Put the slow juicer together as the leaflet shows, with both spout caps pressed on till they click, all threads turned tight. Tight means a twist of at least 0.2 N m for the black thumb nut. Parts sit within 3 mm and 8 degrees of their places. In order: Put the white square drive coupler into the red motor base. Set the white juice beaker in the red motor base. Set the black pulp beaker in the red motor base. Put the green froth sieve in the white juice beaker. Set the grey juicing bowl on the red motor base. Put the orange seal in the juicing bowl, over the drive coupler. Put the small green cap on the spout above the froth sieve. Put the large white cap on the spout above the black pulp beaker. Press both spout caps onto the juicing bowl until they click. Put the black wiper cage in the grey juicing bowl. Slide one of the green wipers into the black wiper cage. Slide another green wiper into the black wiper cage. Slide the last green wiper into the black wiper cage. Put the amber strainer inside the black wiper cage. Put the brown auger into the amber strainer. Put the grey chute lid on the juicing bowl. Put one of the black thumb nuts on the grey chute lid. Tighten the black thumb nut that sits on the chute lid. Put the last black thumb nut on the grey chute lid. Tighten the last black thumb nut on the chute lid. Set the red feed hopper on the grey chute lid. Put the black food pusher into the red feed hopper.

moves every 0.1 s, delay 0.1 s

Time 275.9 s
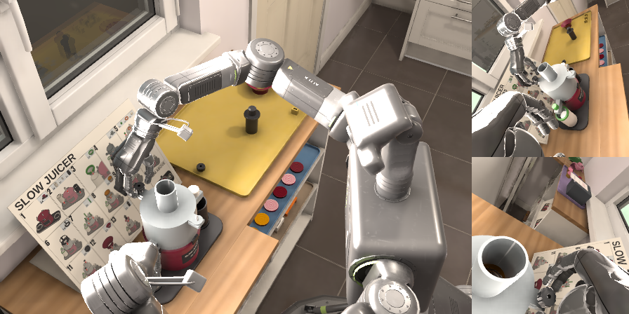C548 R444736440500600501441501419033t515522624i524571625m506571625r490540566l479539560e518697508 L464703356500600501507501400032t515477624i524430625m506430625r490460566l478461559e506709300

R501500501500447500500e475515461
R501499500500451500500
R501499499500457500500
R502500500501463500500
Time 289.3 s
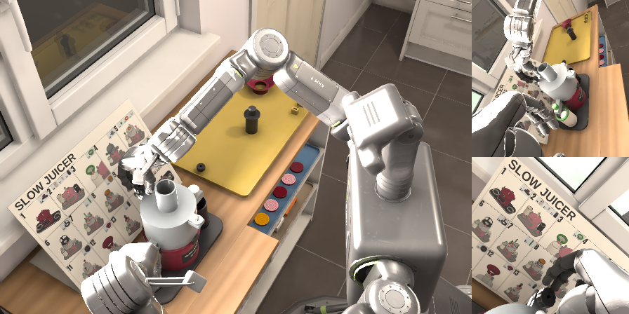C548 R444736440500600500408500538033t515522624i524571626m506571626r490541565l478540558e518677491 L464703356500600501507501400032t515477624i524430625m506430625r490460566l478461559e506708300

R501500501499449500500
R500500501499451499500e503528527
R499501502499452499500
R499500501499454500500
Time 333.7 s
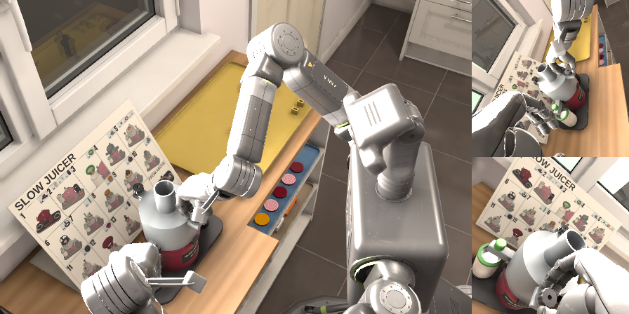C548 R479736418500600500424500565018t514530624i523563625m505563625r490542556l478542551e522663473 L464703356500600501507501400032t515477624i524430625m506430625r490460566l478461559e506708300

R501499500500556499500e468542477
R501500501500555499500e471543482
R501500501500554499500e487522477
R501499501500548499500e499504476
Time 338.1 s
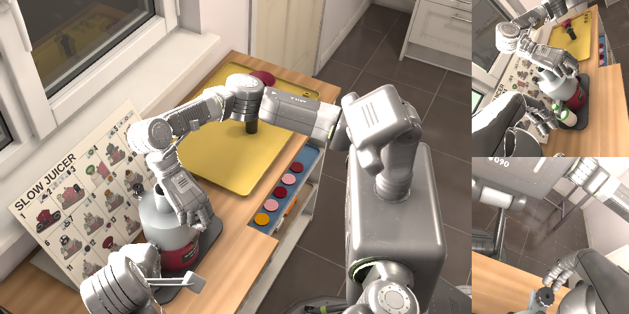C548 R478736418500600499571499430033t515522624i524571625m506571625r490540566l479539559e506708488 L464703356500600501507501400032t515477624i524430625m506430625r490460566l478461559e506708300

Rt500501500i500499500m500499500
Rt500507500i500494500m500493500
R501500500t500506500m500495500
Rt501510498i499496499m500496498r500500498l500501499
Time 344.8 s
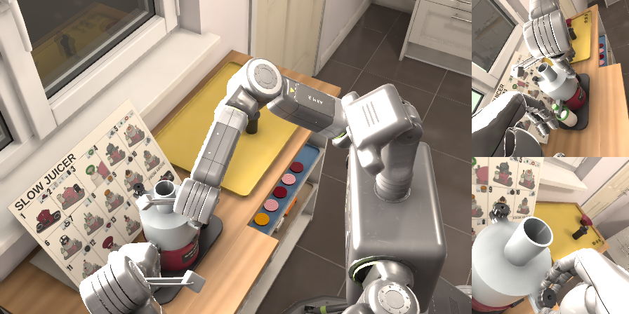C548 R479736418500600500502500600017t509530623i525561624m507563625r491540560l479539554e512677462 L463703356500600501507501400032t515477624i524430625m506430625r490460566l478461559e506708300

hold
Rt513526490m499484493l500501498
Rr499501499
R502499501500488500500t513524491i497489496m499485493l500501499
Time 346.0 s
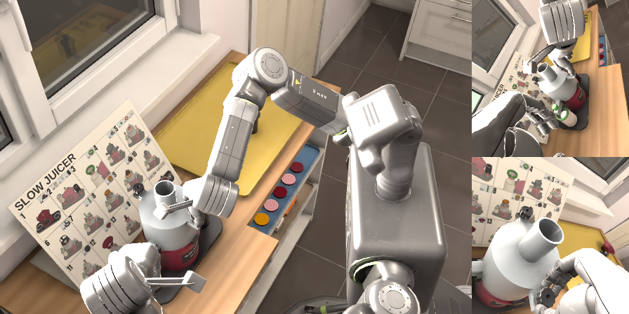C548 R479736418500600500466500594018t519529624i524564625m506561625r490543556l478542551e515673466 L464703356500600501507501400032t515477624i524430625m506430625r490460566l478461559e506708300

R503499504t501521493i498488496e505492499
R503498505t500523492i498487496m500491496e506491499
R504499504e505493499
R503499504
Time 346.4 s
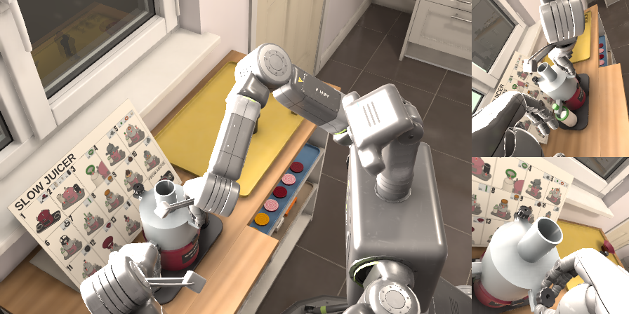C548 R480736419500600500466500594018t518529624i524563625m506561624r490543556l478542551e516670466 L464703356500600501507501400032t515477624i524430625m506430625r490460566l478461559e506708300

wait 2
Rt500517495i498491497m500493498
Rt500506498i499497499m500498499
Rt500499500i500501500m500501500
Rt500499500
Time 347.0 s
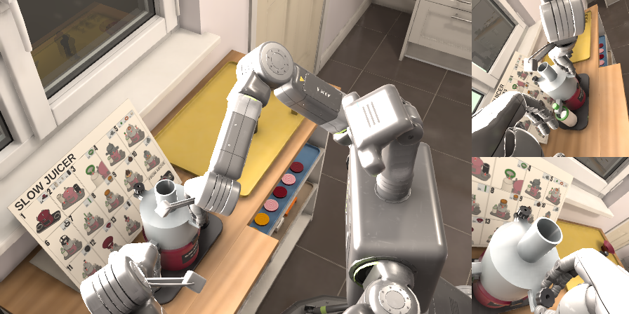C548 R480736419500600500466500594020t518527624i524564625m506561625r490543556l478542551e517669466 L464703356500600501507501400032t515477624i524430625m506430625r490460566l478461559e506708300

Rt500499500i500502500m500502500
Rt500499500i500503500m500503500
Rt499496500i500506500m500508500r500499501l500499501
R501497501t498496500r500500503l500500503
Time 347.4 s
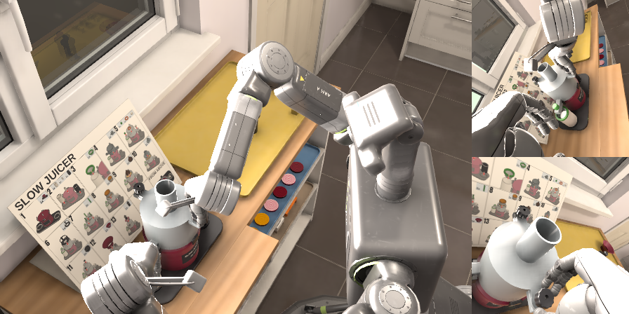C548 R480736419500600500467500594025t518525624i524567625m506564625r490543556l478542551e517669466 L464703356500600501507501400032t515477624i524430625m506430625r490460566l478461559e506708300

R501488504500499500500m500505500r500499504l500499504e508489498
R502476510t498500500r500497505l501498506e516480502
R502467524502498501500r500498506e520477515
R503464537503496501500m501501500l500500502e520482528
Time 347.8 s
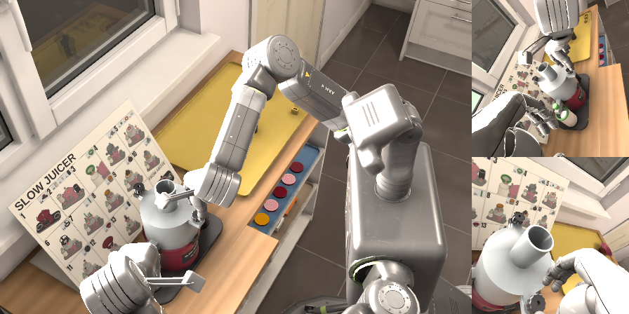C548 R480730422500600501466499594034t516522624i524571625m506570625r490541561l478540557e520665466 L464703356500600501507501400032t515477624i524430625m506430625r490460566l478461559e506708300

R502463546504495501500r500500502l500500502e521485536
R502465549504495502500r500500502e524486538
R504471551504495502500e531482535
R506478552504495502500l501499501e533486536
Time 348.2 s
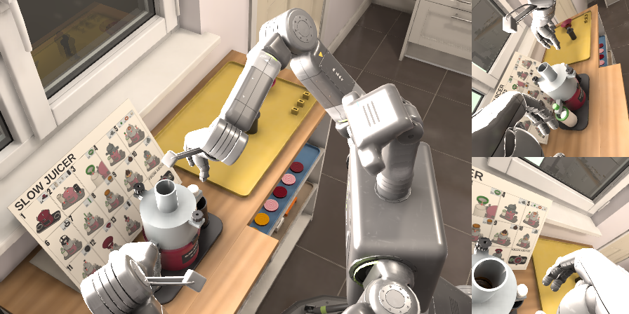C548 R481716440497600506459494591033t515522624i524571625m507571625r490540565l478540559e529658480 L464703356500600501507501400032t515477624i524430625m506430625r490460566l478461559e506708300

R507486555506492504500e532494542
R508494556508489507500e531503548
R508499558508488508500e529513554
R509502558507488507500
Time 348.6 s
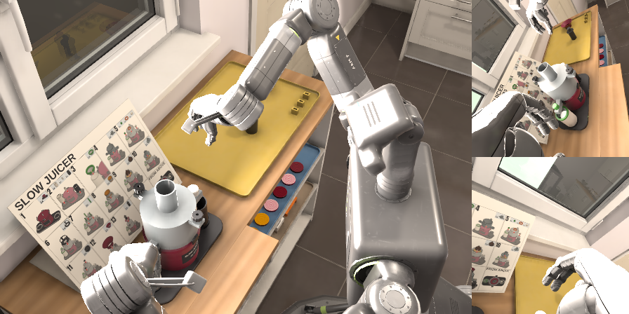C548 R483712463489599513449483584033t515522624i524571625m507571625r490540566l479539560e543655497 L464703356500600501507501400032t515477624i524430625m506430625r490460566l478461559e506708300

R509503559507489506500
R509504558507489506500
R509504558507490506500e535546555
R509504558507490507500e535561555
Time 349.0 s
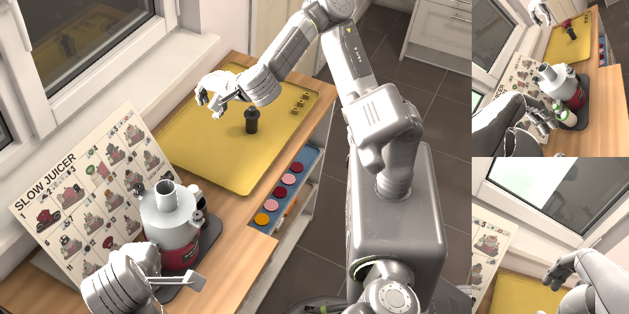C548 R485713486478596520438471573033t515522624i524571625m507571625r490540566l479539560e556665520 L464703356500600501507501400032t515477624i524430625m506430625r490460566l478461559e506709300

R509504560507490507500e540570550
R510504559507490507500e545572539
R511505558507490506500e550572529
R512507558507489506500e553574518
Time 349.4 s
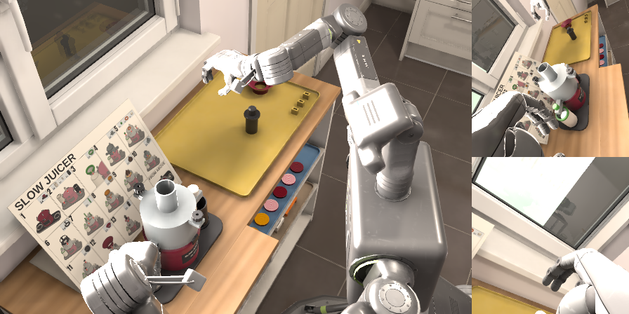C548 R488715511466591524432459560033t515522624i524571625m507571625r490540566l479539560e573692540 L464703357500600501507501400032t515477624i524430625m506430625r490460566l478461559e506708300

R514510556508489507500e557574507
R517514555508489507500e558572497
R519518552506490507500
R522524551504492506500
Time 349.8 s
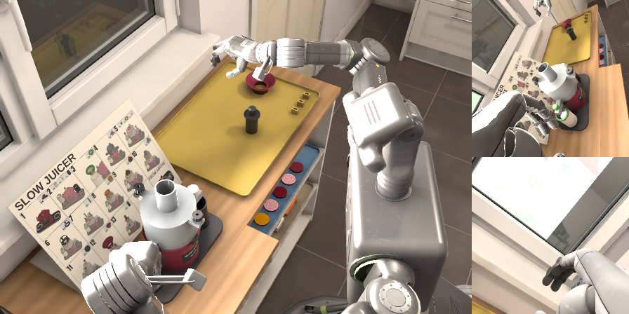C548 R494720534454585527427447544033t515522624i524571625m507571625r490540566l479539560e595721544 L464703357500600501507501400032t515477624i524430625m506430625r490460566l478461559e506708300

R524528547503494505500e545552475
R526530543502495504500e540543473
R527534540502495504500e538536471
R529537538502495504500e537527470
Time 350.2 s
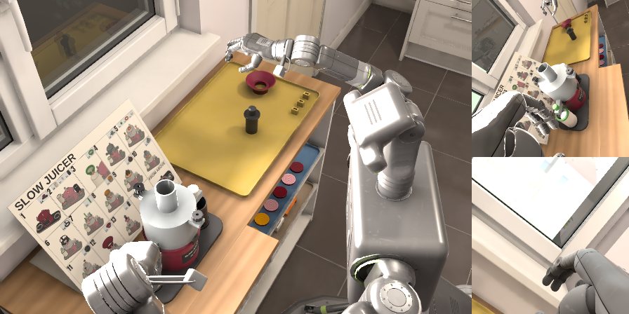C548 R503731552447581525428441536033t515522624i524571625m507571625r490540566l479539560e614742534 L464703357500600501507500400032t515477624i524430625m506430625r490460566l478461559e506708300

R529537535502495504500e533518472
R529537534501495504500e530508476
R530538535501495504500e525503480
R530538536502495504500e517507483
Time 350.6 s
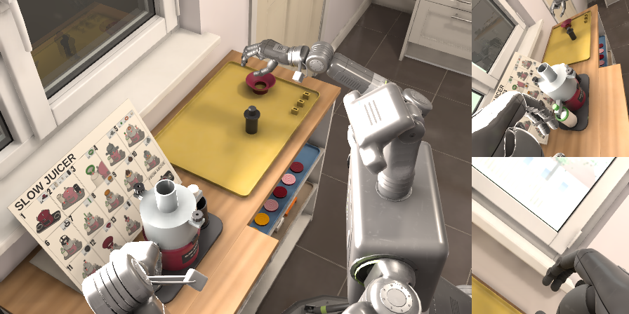C548 R515747567441577523429436529033t515522624i524571625m507571625r490540566l479539560e628750523 L464703357500600501507501400032t515477624i524430625m506430625r490460566l478461559e506708300

R530537536502496503500e503521484
R529537536502496503500e490535484
R527535533502495504500e482536488
R524533529502495503500e484523495
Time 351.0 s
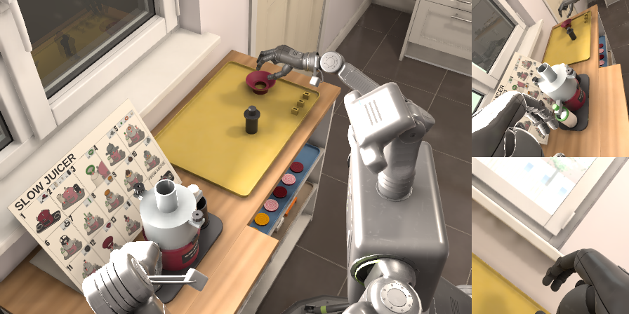C548 R527762582435573521431432524033t515522624i524571625m507571625r490540566l479539560e630758516 L464703357500600501507501400032t515477624i524430625m506430625r490460566l478461559e506708300

R519525522502496502500e489511499
R513516515502497501500e493503502
R507508507e497500502
Re500499502
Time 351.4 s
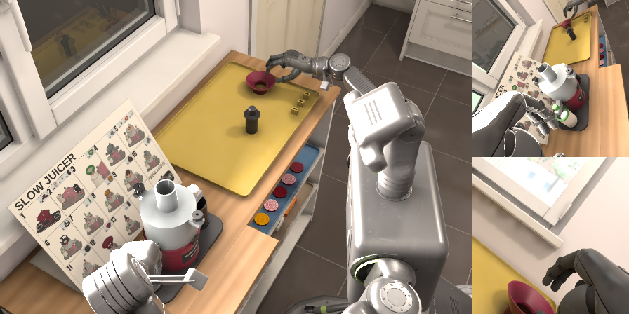C548 R534772590432571519432429519033t515522624i524571625m507571625r490540566l479539560e625765515 L464703357500600500507500400032t515477624i524430625m506430625r490460566l478461559e506708300

R499499499500500500500
hold
hold
R499508499t500498500i500502500m500502500e501499500
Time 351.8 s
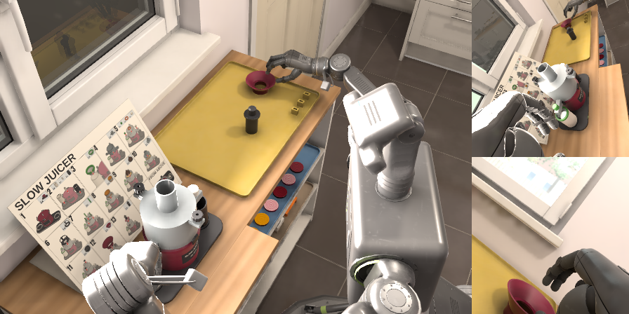C548 R534772591432571519432429519033t515522624i524571625m507571625r490540566l479539560e624765515 L464703357500600500507500400032t515477624i524430625m506430625r490460566l478461559e506709300

R498518499e501500499
R498522499i500502500e499503498
R499518499e499503498
R500510499e500501499
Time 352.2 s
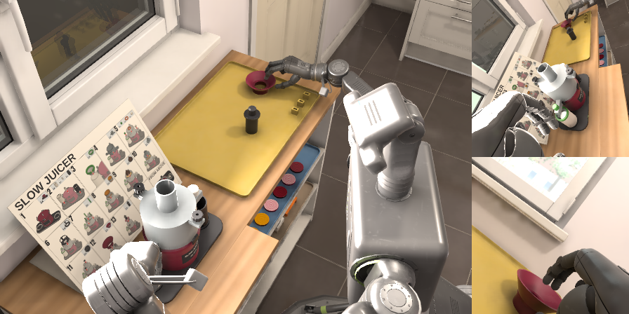C548 R534779590432571519432429519037t515521624i524573625m507573625r490540566l479539560e624765515 L464703357500600500507500400032t515477624i524430625m506430625r490460566l478461559e506709300

R500504499
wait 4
R499498499
R499498498
hold
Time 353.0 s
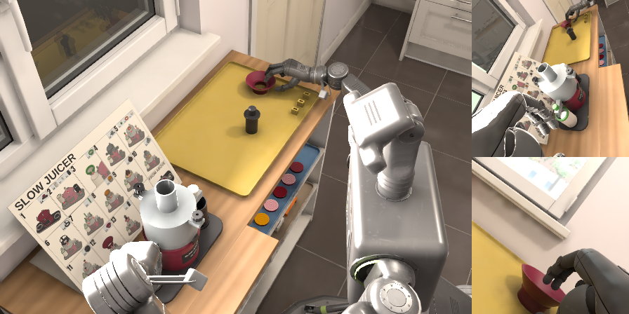C548 R534781590432571519432429519037t515520624i524573625m507573625r490540566l479539560e624766515 L464703357500600500507500400032t515477624i524430625m506430625r490460566l478461559e506709300

hold
hold
Rt500505500i500495500m500496500
hold
Rt500505500i500495500m500496500
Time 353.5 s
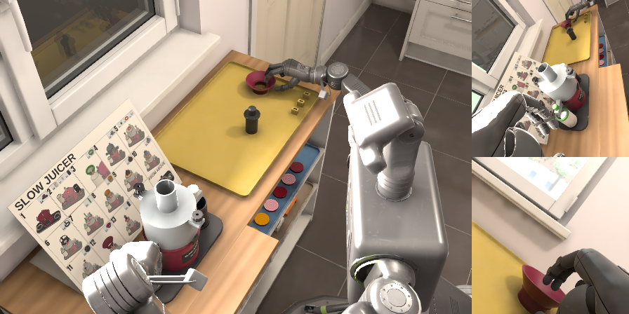C548 R533781590432571519432429519033t515523624i524571625m507571625r490540566l479539560e625766515 L464703357500600500507500400032t515477624i524430625m506430625r490460566l478461559e506709300

Rt500504500i500495500m500496500
Rt500504500i500495500m500496500
Rt500504500i500495500m500496500
Rt500504500i500495500m500496500
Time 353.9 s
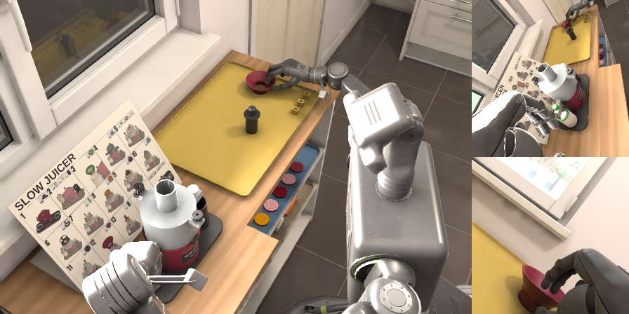C548 R533781590432571519432429519022t515528624i524564625m507566625r490540566l479539560e625766515 L464703357500600500507500400032t515477624i524430625m506430625r490460566l478461559e506709300

Rt500504500i500495500m500496500
Rt500504500i500495500m500496500
Rt499504500i500494500m500496500
Rt499504500i500494500m500496500
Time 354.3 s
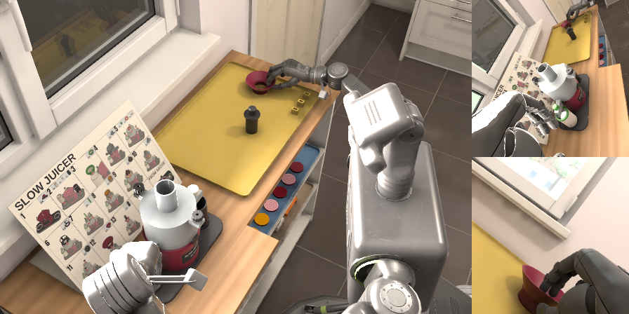C548 R533781590432571519432429519011t516533624i524558626m507561625r490540566l479539560e625766515 L464703357500600500507500400032t515477624i524430625m506430625r490460566l478461559e506709300

Rt500504500i500494500m500496500
Rt500504500i500495499m500496500
Rt500504500m500496500
Rt500499500i499499500m500495500
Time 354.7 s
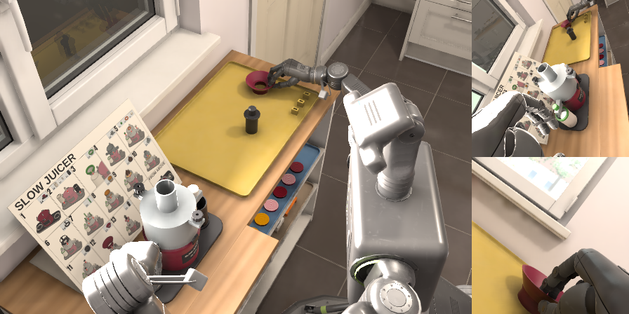C548 R533781590432571519432429519002t515537625i524552625m507556625r490540566l479539560e625766515 L464703357500600500507500400032t515477624i524430625m506430625r490460566l478461559e506709300

R499497498t500499500m500495500
R497489494t501506498i499498499m499499499l500500499
R494480488500498500500t501513496i499495498m499497498r500500497l500500498
R490471477501496500500m499498498l501500497
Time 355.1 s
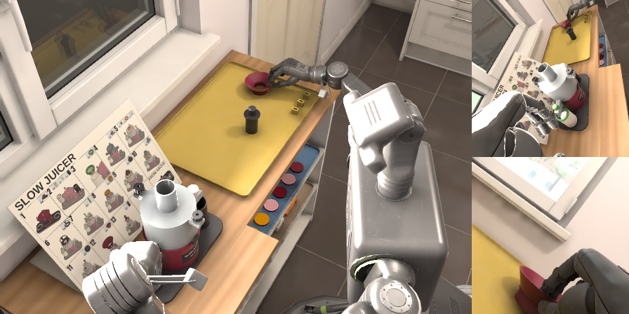C548 R533778589432571519432429519000t515538624i523551625m506553625r490540566l479539559e625765515 L464703357500600500507500400032t515477624i524430625m506430625r490460566l478461559e506709300

R485465467501495500500t501512496i498494497m500495497r500500497
R482463461500495501500i498493497r500500497l501501497
R480463458500494501500t502513496m500494497r500500497
R481467458500493501500r500500497l500500498
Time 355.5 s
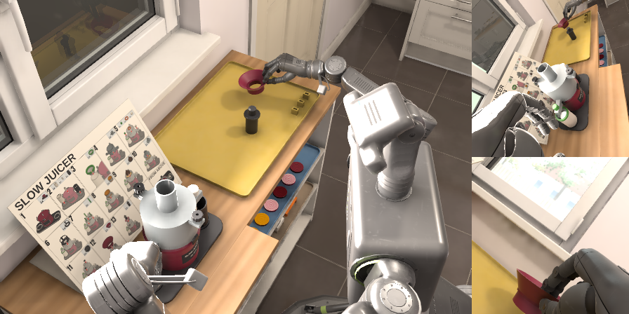C548 R527765575430570514431429514000t515539624i523551625m507553624r490540562l479540556e631759515 L464703357500600500507500400032t515477624i524430625m506430625r490460566l478461559e506708300

R481471457500491501500t502514495i498492497m499494497r500500497l500500498
R480474456499488501500t502516494i498491496m499493496l500500498
R479476454499485502500r500501497l500501498
R479478452499485502500l500501498
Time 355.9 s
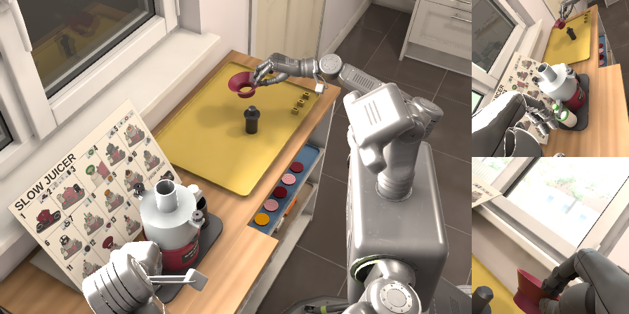C548 R518753558428570504431428504000t515540624i524551625m507553624r490540559l479540553e634752517 L464703357500600500507500400032t515477624i524430625m506430625r490460566l478461559e506708300

R478479451499485502500
R478479451499486501500
R479478451499486501500r499502499l500501499
R479478450499486501500
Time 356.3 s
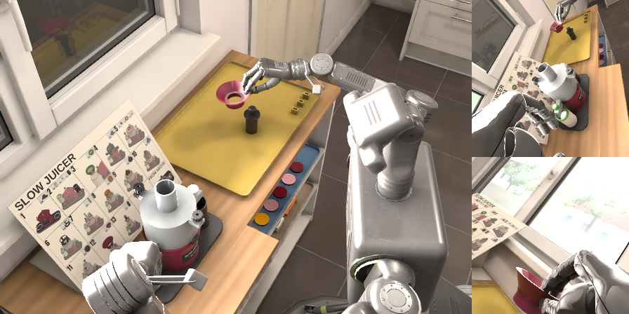C548 R510745537428568489432427491000t515540624i524551625m507553624r490541557l478541552e631749521 L464703357500600500507500400032t515477624i524430625m506430625r490460566l478461559e506709300

R478478450499486502500
R478478451500486502500
R478478451500486502500
R478478450499486501500
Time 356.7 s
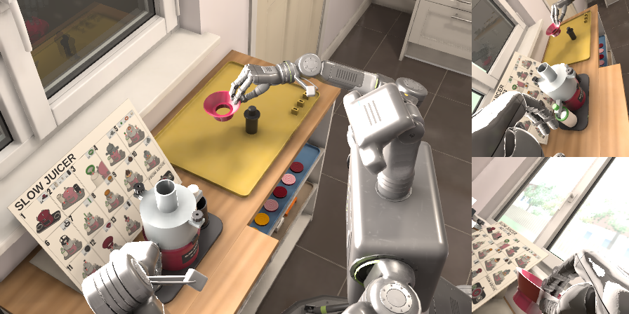C548 R501736517430567474437426478000t515540624i524551625m507553624r490543556l478542551e624744529 L464703357500600500507500400032t515477624i524430625m506430625r490460566l478461559e506708300

R478479451499487501500
R478478451499487502500
R478478450499486502500
R479478450499486502500
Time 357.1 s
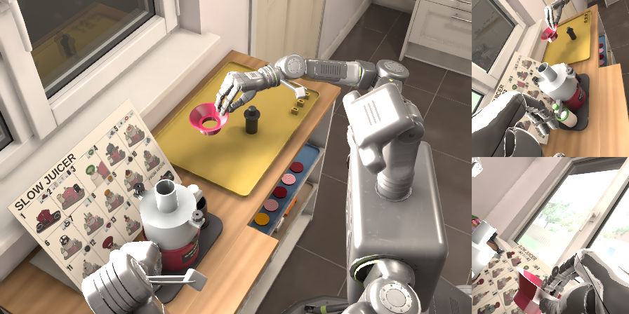C548 R492728496435565460443424468000t515540624i524551625m507553624r490543556l478542551e611735538 L464703357500600500507500400032t515477624i524430625m506430625r490460566l478461559e506708300

R479478451499486502500
R479478451499487502500
R479478452500487501500
R483483461500490501500
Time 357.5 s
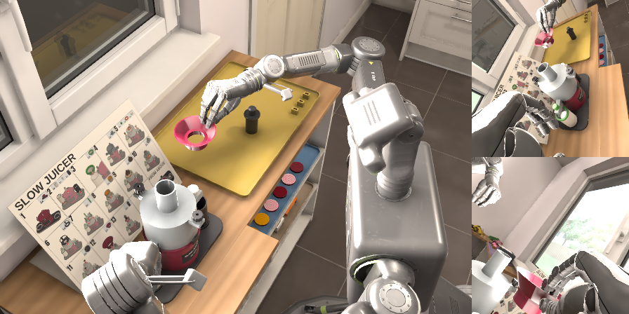C548 R483719476443564448452423458000t515540624i524551625m507553624r490543556l478542551e592720544 L464703357500600500507500400032t515477624i524430625m506430625r490460566l478461559e506708300

R488487470499492501500
R491489476498493501500
R492488477499493501500
R488486471499492502500
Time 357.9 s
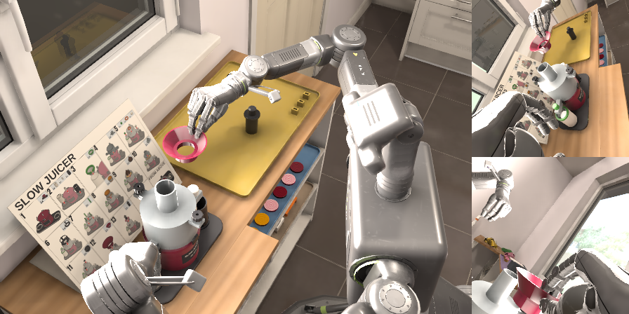C548 R478714463449563441458422453000t515540624i524551625m507553624r490543556l478542551e578711544 L464703357500600500507500400032t515477624i524430625m506430625r490460566l478461559e506709300

R484483462499489502500
R481486457499488501500e448501487
R482491458500490501500t503517493i497491496e452506486
R486498466500494501500e461508486
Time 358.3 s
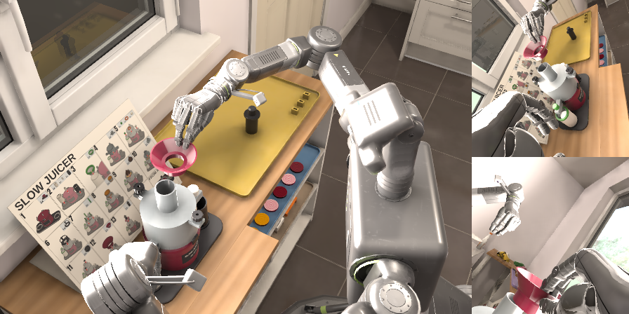C548 R471709448458562434466422448000t515540624i524551625m507553624r490543556l478542551e560709541 L464703356500600500507500400032t515477624i524430625m506430625r490460566l478461559e506708300

R491503475499497501500e474510490
R495502486e487506495
Re493505497
R501499500500500500500
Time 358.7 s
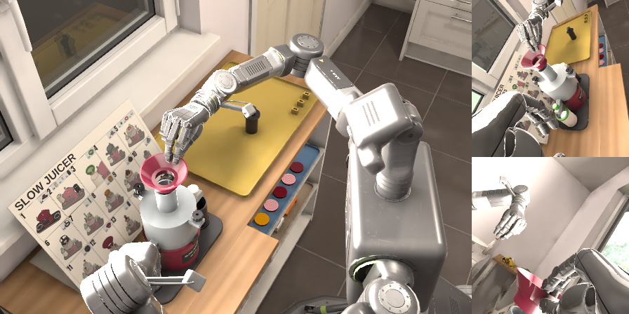C548 R467710438460561432469421447000t515540624i524551625m507553624r490543556l478542551e548712536 L464703356500600501507501400032t515477624i524430625m506430625r490460566l478461559e506708300

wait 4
R502499500
hold
R502499500
hold
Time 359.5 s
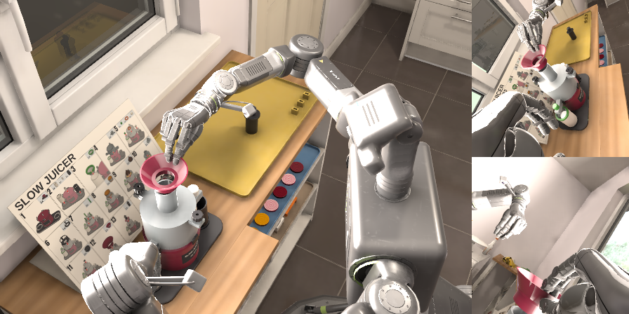C548 R467710438461561432469421447000t515540624i524551625m507553624r490543556l478542551e548713536 L464703356500600501507501400032t515477624i524430625m506430625r490460566l478461559e506709300

hold
R500500502498500500500
R499502503497500499500
R499505503
R500506501499500500500
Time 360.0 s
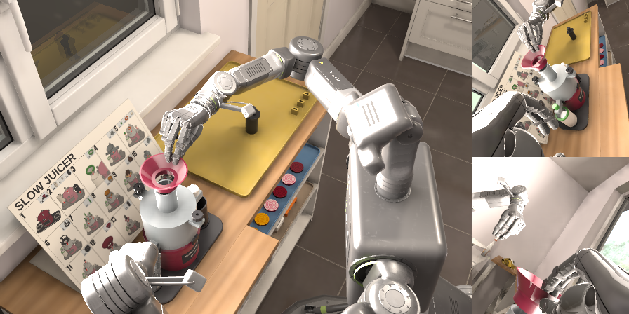C548 R467711439461560430468420449000t515540624i524551625m507553624r490543556l478542551e548715537 L464703356500600501507501400032t515477624i524430625m506430625r490460566l478461559e506709300

R501507500e500512500
R501507499e500513500
R501509499e499512499
R501511500e500512500
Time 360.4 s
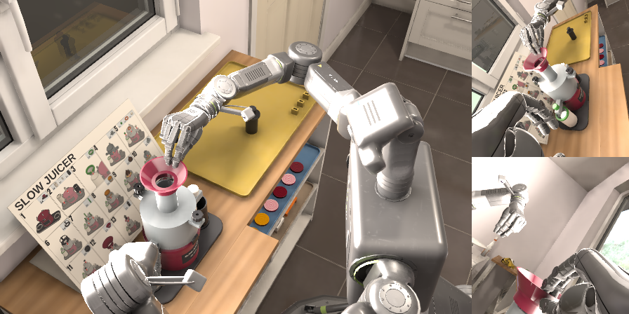C548 R466714439461560430468420449000t515540624i524551625m507553624r490543556l478542551e548719536 L464703356500600501507501400032t515477624i524430625m506430625r490460566l478461559e506708300

R501511500e500511500
R501508500e499510499
Ri497490496m499494497
R502500500
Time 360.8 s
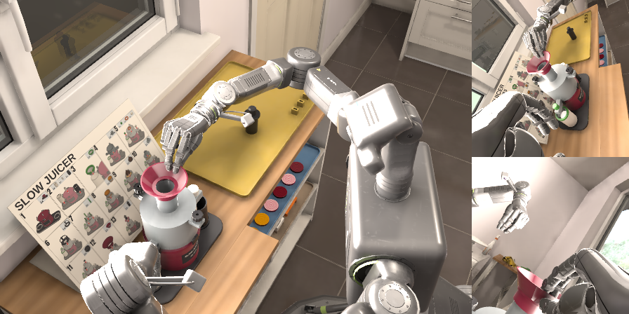C548 R466719439461560430468420449000t515540624i524551625m507553624r490543556l478542551e548723536 L464703356500600501507501400032t515477624i524430625m506430625r490460566l478461559e506709300

R502499500
hold
hold
Rt501508497i499495498m499497499
